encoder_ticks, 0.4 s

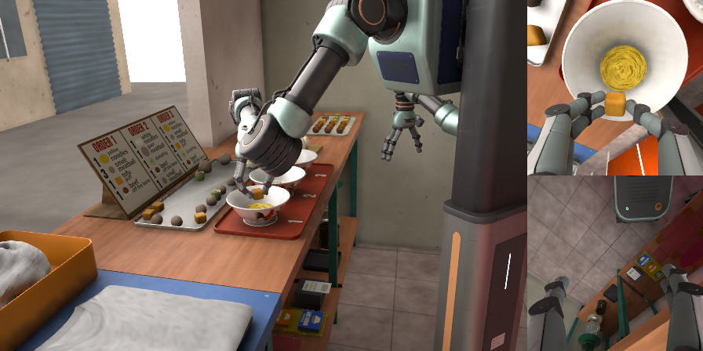R joints -2 -4 116 -4 -114 -92, 389 -223 918, 0 0 -100, 0 100 0, 126, tips 0 -75 146, 12 74 147, -12 74 147. L joints -13 44 121 46 -110 102, 308 373 941, -17 3 -98, -17 -98 0, 26, tips 0 22 145, 12 -21 146, -12 -21 146. Torso joints 821. Base. Camera -708 861 1380, 84 -42 -33, -47 -88 -5
2023,2003,3373,1999,748,1002,126,0,-75,146,12,74,147,-12,74,147,1900,2550,3428,2566,799,3209,26,0,22,145,12,-21,146,-12,-21,146,821,0,0,2048

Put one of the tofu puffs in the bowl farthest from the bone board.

2023,2003,3373,1999,748,1002,126,0,-75,146,12,74,147,-12,74,147,1876,2465,3395,2469,819,3163,25,0,22,145,12,-21,146,-12,-21,146,821,0,0,2048
